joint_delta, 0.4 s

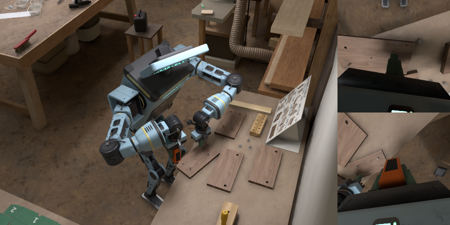R joints 122 61 -79 125 101 -101 -100, 403 -270 1017, 0 0 -100, -26 -96 0, 42. L joints 113 11 -101 109 82 -80 84, 381 -16 843, 1 0 -100, 25 97 0, 0. Torso joints 405. Base. Camera 1129 -1090 2312, -50 54 -68, 77 64 -5

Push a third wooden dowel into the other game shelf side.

R501499500498501499499490 L483498488489481511496501 B500500500
